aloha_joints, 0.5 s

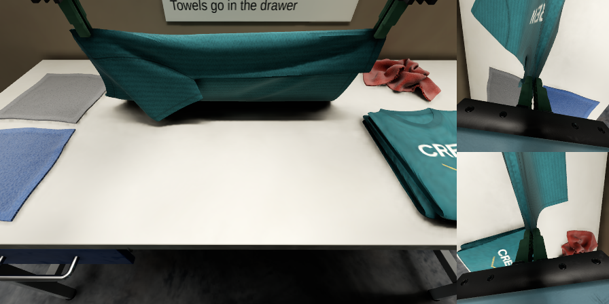R joints 140 23 -83 36 86 -100 -77, 709 -317 1053, 20 0 -98, 98 0 20, 4. L joints 142 22 -87 37 89 -98 -76, 711 300 1055, 21 1 -98, -98 1 -21, 5. Torso joints 316. Base. Head 0 48. Camera 221 0 1214, 67 0 -74, 0 -100 0
[2.473, 0.382, -1.517, 0.645, 1.550, -1.717, -1.319, 0.05, 2.449, 0.408, -1.444, 0.636, 1.495, -1.740, -1.343, 0.03, 0.316, 0.000, 0.000, 0.000, 0.000, 0.837]

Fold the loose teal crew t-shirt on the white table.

[2.464, 0.528, -1.567, 0.940, 1.599, -1.665, -1.170, 0.06, 2.420, 0.553, -1.472, 0.929, 1.536, -1.702, -1.196, 0.01, 0.314, 0.000, 0.000, 0.000, 0.000, 0.837]
